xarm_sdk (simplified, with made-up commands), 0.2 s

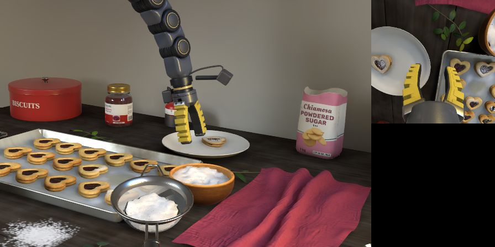R 297 457 71, 25 3 -97, 4 -100 -2, 46. Camera 786 -444 357, -47 84 -25, 87 50 3
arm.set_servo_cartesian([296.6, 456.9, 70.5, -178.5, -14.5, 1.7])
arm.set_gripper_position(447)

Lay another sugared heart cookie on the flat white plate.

arm.set_servo_cartesian([297.3, 457.2, 70.4, -178.4, -14.4, 2.1])
arm.set_gripper_position(431)
